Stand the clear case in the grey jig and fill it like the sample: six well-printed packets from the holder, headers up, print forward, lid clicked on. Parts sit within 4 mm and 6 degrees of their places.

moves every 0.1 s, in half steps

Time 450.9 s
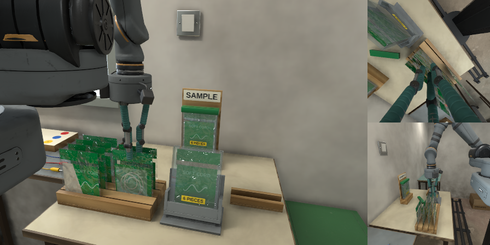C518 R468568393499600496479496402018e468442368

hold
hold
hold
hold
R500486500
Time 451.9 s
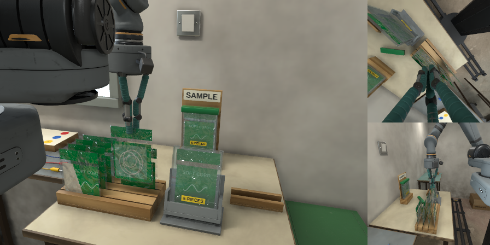C518 R469549394499600497479497402007e467432356

R500396504
R502398503497504499500
R512404504494524499500
R523416507494548499500
R536444508492570498500
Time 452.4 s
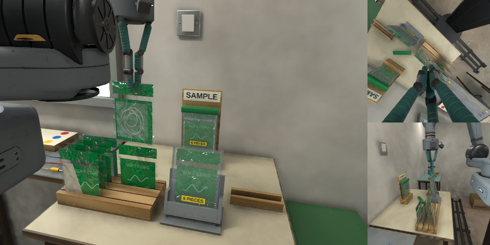C518 R471522395499600495461495408007e466425345

R543470508491586496500
R546488506490594492500
R546496506490596492500
R546500506490594492500e521514527
R546502506491592489500e522514524
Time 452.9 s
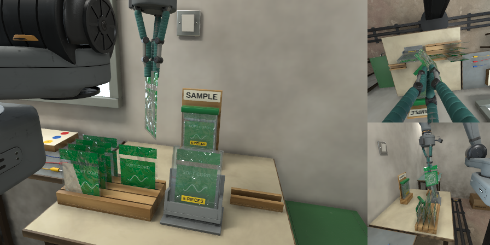C518 R482517397497599489408493462007e471427351

R547502504492592486500
R545502505492592486500
R544502506492592486500
R545502505490594485500
R545502505490592485500
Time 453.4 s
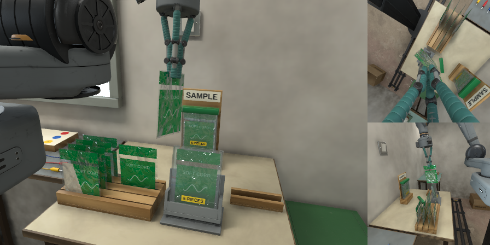C518 R495518398496598483413505548007e477431359

R545502505489592483500
R546502506488592481500
R546502506490590480500
R543506504489588479500e527522524
R540512501489582479500
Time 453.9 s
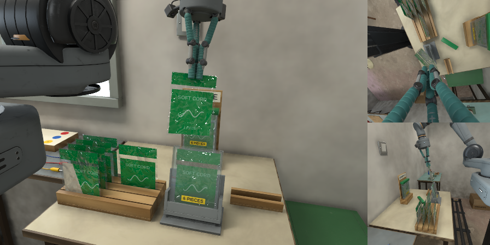C518 R508519399494597476492524597007e484436367

R528520496493556485500
R512524497497530492500
R502516496
hold
hold
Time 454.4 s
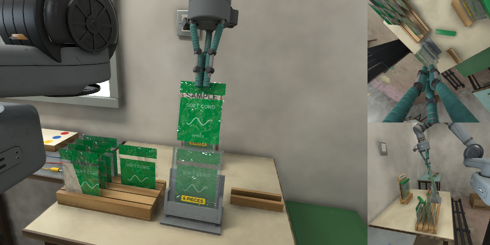C518 R512523398494596474521527594007e486438369

hold
R503510501
R503518498500502500500
R504526495
R500530493
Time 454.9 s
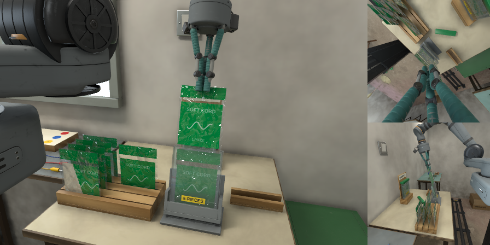C518 R513526398494596474522527594007e487439369

R498544489
R496558486
R497576483
R498586482
R496590482
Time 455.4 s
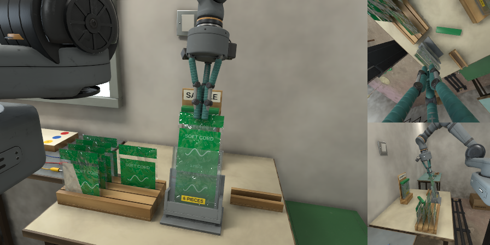C518 R512544394494596473522527594007e490443370

R497584483
R497562488
R498540489502500499514
R500518496502500499505
R499504498
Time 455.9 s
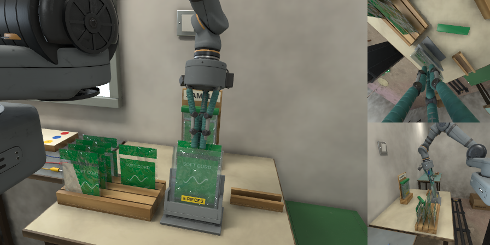C518 R511559390494596474522527594008e493448373

hold
hold
hold
hold
R500486504
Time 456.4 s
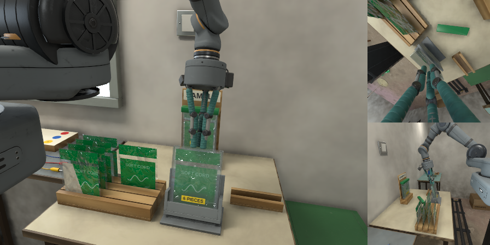C518 R511559391494596474522526594012e493448372

R492472510501500502517
R462470514506500499500e472478482
R431474517511500498500
R410484518512500497500
R401494519514500496500
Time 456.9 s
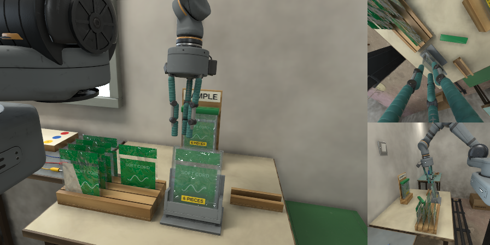C518 R501553394495598480522520595027e483441368

R398500519515498498500
R402502517516500499500
R410512514513500499500
R425528512511500498500
R453550508507500500500
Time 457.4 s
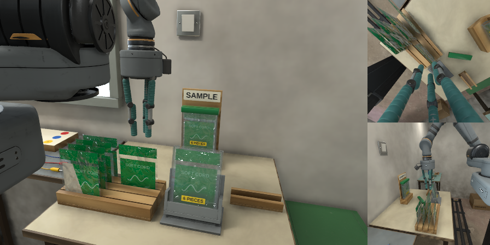C518 R473556399500600494522506597029e469436367

R478562502
R496554498
R502538499
R500520500
hold
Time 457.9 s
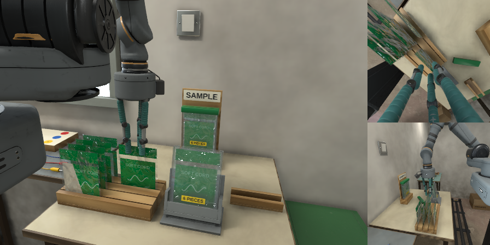C518 R470568400499600495522505597029e468443374

hold
hold
R501500502500500500471
R500498504
hold
R499500503
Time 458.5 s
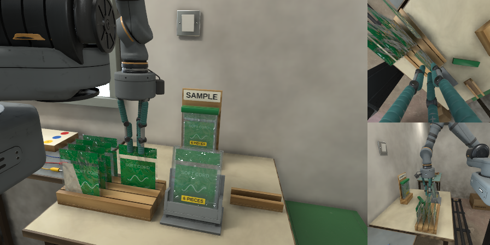C518 R470568400499600495522505597016e468443374

hold
hold
hold
hold
R500482500
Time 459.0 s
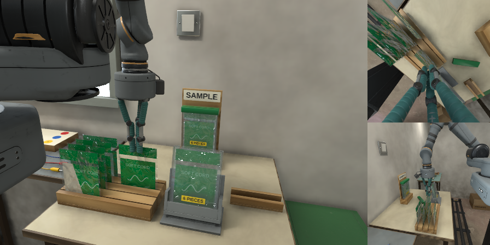C518 R470568400499600495522505597007e468443374

R500460500e499480465
R501432502e499466449
R501408502e497452446
R499394503500500500500
R499392506
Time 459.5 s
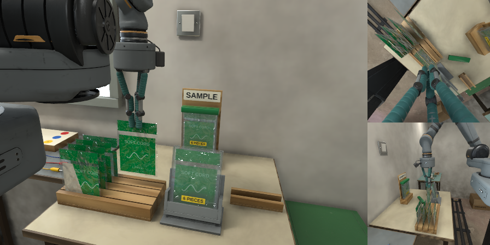C518 R470550401499600497522503598007e467433361

R500392504
R505394504
R524402504494500501500
R548416501489500502500
R580452500486500504500
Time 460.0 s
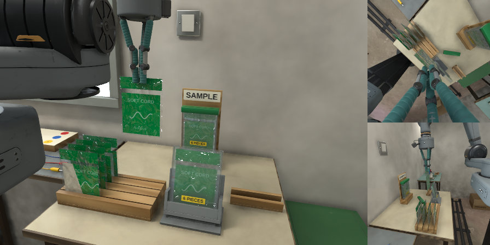C518 R476520402499600494522506597007e468427351

R602486497483500503500
R611502497482500502500
R611506497484500501500
R606508495484500501500
R597512493486500500500
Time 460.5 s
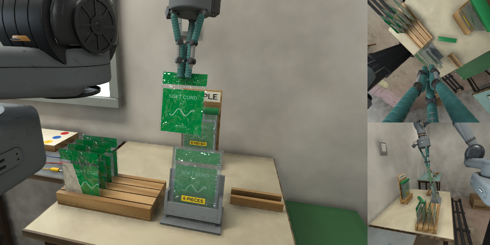C518 R501518400495598480522520595007e481434364

R564524493490500499500
R530530491
R508520495499498498500
hold
hold
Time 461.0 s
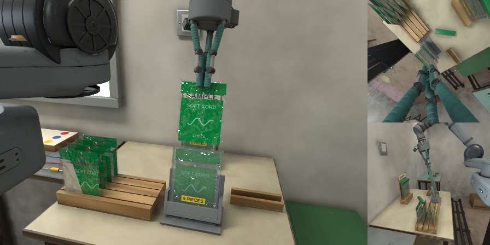C518 R513523398494596474521526594007e487439369

hold
R501508497
R500516496
R499524494
R500530493
